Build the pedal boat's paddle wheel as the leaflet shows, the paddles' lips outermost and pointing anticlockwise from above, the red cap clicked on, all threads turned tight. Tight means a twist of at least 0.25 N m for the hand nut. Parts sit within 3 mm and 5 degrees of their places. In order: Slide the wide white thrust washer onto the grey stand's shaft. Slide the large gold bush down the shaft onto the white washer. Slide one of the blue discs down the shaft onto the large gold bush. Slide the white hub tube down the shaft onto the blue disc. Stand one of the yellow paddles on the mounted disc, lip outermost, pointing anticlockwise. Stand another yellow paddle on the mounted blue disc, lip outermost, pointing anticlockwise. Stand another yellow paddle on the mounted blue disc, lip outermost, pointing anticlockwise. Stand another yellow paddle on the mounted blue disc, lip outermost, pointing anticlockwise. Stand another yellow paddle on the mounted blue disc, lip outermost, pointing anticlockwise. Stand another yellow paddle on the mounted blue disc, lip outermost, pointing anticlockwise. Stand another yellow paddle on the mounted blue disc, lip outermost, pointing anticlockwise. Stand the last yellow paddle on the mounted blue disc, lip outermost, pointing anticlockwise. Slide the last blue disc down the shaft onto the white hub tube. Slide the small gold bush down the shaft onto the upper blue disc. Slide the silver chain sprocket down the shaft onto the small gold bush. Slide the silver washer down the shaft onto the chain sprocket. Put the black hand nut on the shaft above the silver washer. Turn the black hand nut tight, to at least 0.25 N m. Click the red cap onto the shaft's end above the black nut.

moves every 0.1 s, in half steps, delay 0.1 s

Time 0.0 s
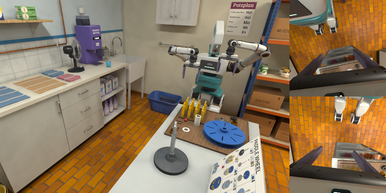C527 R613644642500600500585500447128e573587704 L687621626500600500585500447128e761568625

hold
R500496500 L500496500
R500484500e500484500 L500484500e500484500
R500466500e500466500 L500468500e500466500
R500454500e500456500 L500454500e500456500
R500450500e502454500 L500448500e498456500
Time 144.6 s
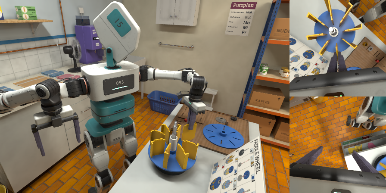C527 R418633386500600500580500560128e351593407 L566643439500600501469499595005e574591512

L499520496
L500512500
L500504502
hold
L500500500
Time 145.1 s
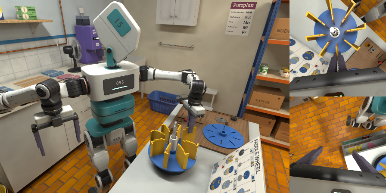C527 R418633386500600500580500560128e351593407 L566646438500600500469500595005e574593511

hold
L500502500
L498518500
L498534500
L500540500
L500536502
L500526500
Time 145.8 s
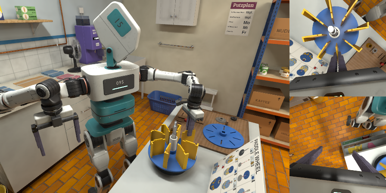C527 R418633386500600500580500560128e351593407 L566652438500600500469500595005e574596512

L500518500
L500512500
L500508500
L500504500
hold
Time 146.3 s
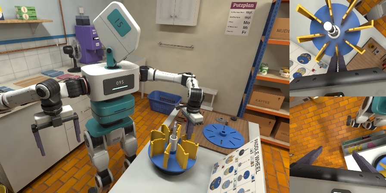C527 R418633386500600500580500560128e351593407 L566657438500600500469500595005e574599512

hold
L500502500500500500518
hold
hold
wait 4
L500500500
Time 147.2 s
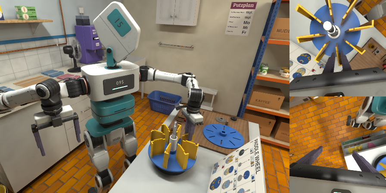C527 R418633386500600500580500560128e351593407 L566658438500600500469500595023e574599512

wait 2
L500474500
L500446502500502502500
L507430505500508502500e498464500
Re500496502 L520432514500520502500e501464510
L547448532499546506500
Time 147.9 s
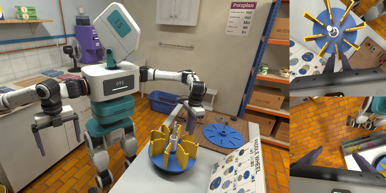C527 R418633386500600500580500560128e351594406 L567646439499600500474500596023e574594512

L571470547500574512540
L583498560502588514500
L585514561504594514500
L587526565506594513500
L589532565508594511500
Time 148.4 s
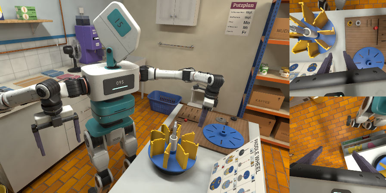C527 R418633386500600500580500560128e351592407 L587643453489599505545500589057e576593520

L591536565511596509500e496498488
L593540566513600506500e496494486
L597540566514602502500e497494490
L600544568514602500500e500494498
L604548567516604498500
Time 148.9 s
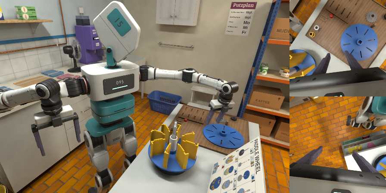C527 R418633386500600500580500560128e351592407 L612653471495597525598501518063e576593518

L605552565515606494500
L603556559515604492500
L600560555515602490500
L586560543511588489500
L561560532505562491500
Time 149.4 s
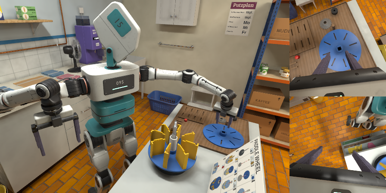C527 R418633386500600500580500560128e351592407 L639668488526592529572501431063e577597527

L535552518501536494500
L517538508501516496500
L506524501
L500516500
L500508500
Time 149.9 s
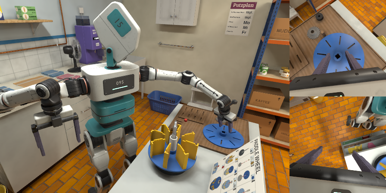C527 R418633386500600500580500560128e351592407 L646678492535591523554501416063e578602535

L500504500
hold
hold
hold
L500520502
L501540504
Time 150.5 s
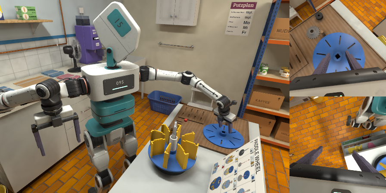C527 R418633386500600500580500560128e351592407 L646679492536590523554500416063e578602535

L501542504
L501530504498500500460
L500518502498500500460
L500512502500500500460
hold
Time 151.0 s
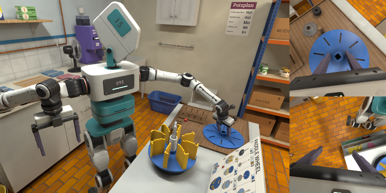C527 R418633386500600500580500560128e351592407 L646688493535591523554500416063e577606534

L500502500
L500500500500500500460
L500500500500500500490
L500500500500500500490
L500500500500500500490
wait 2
L500472500
L498442498
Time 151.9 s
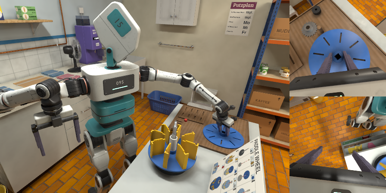C527 R418633386500600500580500560128e351592407 L646689493535591523554500416045e577606534

L493416493500504500500
L480404486500510500500e502456528
L458402473500522500500
L438408460500534500500
L427410451500540500500
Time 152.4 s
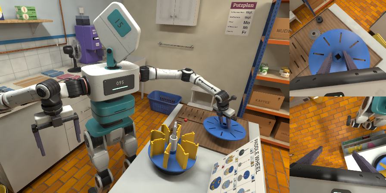C527 R418633386500600500580500560128e351593407 L641668490537591520546500411045e578598541

L422410448500542500500
L420410446500542500500
L416414446500542502500
L414418445500542502500e498470498
L412420441500544500500
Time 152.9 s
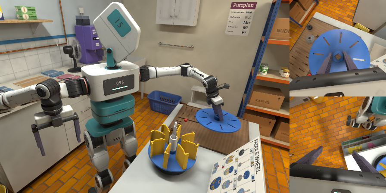C527 R418633386500600500580500560128e351593407 L621645476542591504509500400045e577591547

L408422442500544500500
L405426440500542500500
L403432438500542500500
L401436436500544500500e497468462
L399442437500544500500e495464458
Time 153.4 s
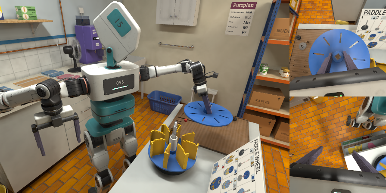C527 R418633386500600500580500560128e351592407 L596625460541590487469501405045e576584541

L395450435498542502500e491466451
L392462433498542502500e491474445
L390472432500542500500e488474439
L390488432500542500500
L392498433498540500500
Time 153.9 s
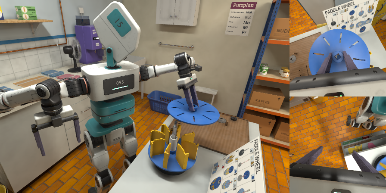C527 R418633386500600500580500560128e351592407 L567613443532591472434500425045e574575527

L410508445498534500500
L432516459500524500500
L463520477500512500500
L485522492
L498518500
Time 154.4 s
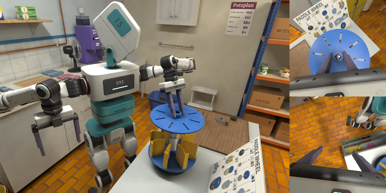C527 R418633386500600500580500560128e351592407 L546617429524591465416501445045e571575513

L502510502
hold
L498500500
hold
hold
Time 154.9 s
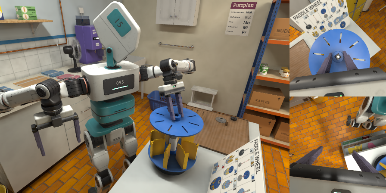C527 R418633386500600500580500560128e351592407 L546620429523591465416500445045e571576513

L500518500e503504504
L500540500e507514507
L500558502e509524505
L500564500e508528503
L500560500e506526501
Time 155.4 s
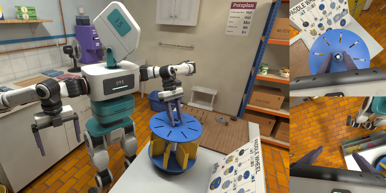C527 R418633386500600500580500560128e351592407 L546630429524591465416500445045e572579514

L500546500
L498534500
L498528502
L500526500
L498524500500502502500
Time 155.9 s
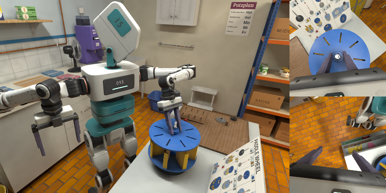C527 R418633386500600500580500560128e351592407 L546642429524591465416500445045e574585514

L498520500
L498516500500500500500
L500512500
L500506500
hold
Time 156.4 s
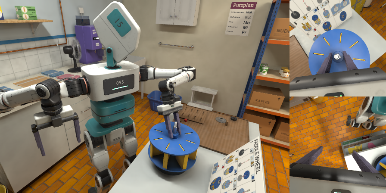C527 R418633386500600500580500560128e351592407 L546647429523591465416500446045e574588514

L498500500
hold
hold
L500502500500500500517
hold
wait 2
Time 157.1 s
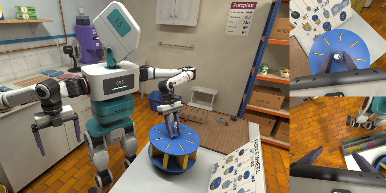C527 R418633386500600500580500560128e351592407 L546647429523591465416500446046e574588514

hold
hold
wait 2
L486486520
L475474542500498500500
L473466568502490502500
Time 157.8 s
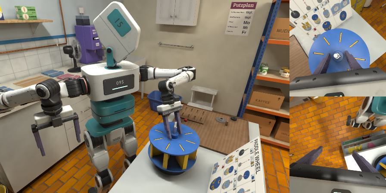C527 R418633386500600500580500560128e351592407 L545647431523591465416500446062e574588515

L480466589504474503500e502472530
L502474609509442509500e500468532
L524490622514412514488
L537502626513400519500
L539512624509398521500
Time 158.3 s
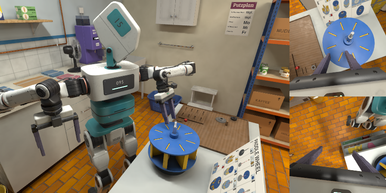C527 R418633386500600500580500560128e351592407 L543639456529594480445499417062e575582524

L535530614505400522500
L529550601503402522500
L523576582499400520500e496540591
L519596564494400519500e487538588
L517604552490400517500
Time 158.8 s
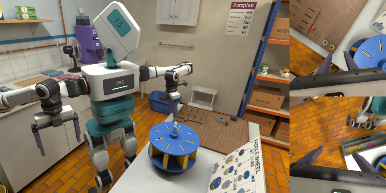C527 R418633386500600500580500560128e351592407 L552650485514599504535499406050e577590548

L514602543488406516500
L510590529489430510500
L508572517493458505500
L505550507496482501500
L503532504
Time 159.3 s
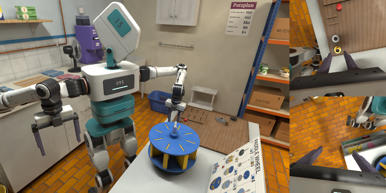C527 R418632386500600500580500560128e351593407 L555676495500600500589500454050e571599567

L500518500
L500510498
L500506500
hold
hold
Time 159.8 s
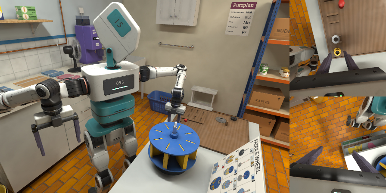C527 R418633386500600500580500560128e351593407 L555681495500600500589500455050e571600567

hold
L500520500
L498540500
L500540500
L500530500500500500460
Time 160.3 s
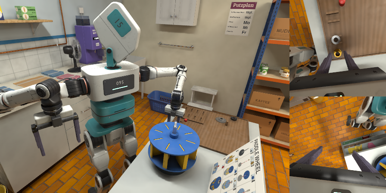C527 R418633386500600500580500560128e351593407 L555687495500600500589500455050e572601566

L498520502500500500460
L500512500500500500460
hold
hold
hold
hold
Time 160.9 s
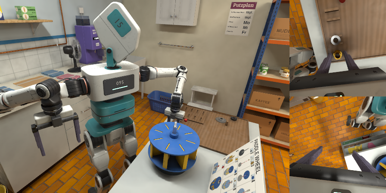C527 R418633386500600500580500560128e351593407 L555691495500600500589500455050e572602565

hold
L500500500500500500466
hold
hold
L499474496
L497444490
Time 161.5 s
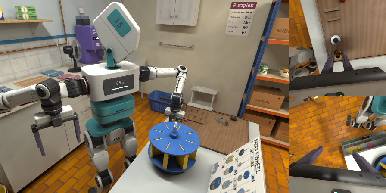C527 R418633386500600500580500560128e351593407 L555691495500600500589500455029e572602565

L495416476
L493400463e514474470
L492392455e516468454
L491390449e517468443
L489392445e516464435
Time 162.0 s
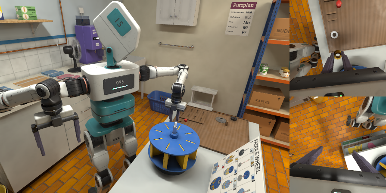C527 R418632386500600500580500560128e351592407 L554668488500600500589500455029e574596560

L490394439
L489398431
L488404427
L488410421
L487414415
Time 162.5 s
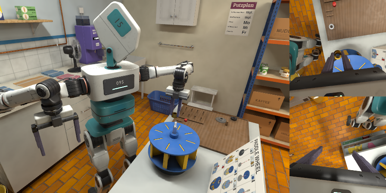C527 R418633386500600500580500560128e351592407 L551639470500600500589500455029e577586539

L486418411e480450408
L486424407e468438413
L485438401e458438415
L485454401e456456413
L489486415e464482428
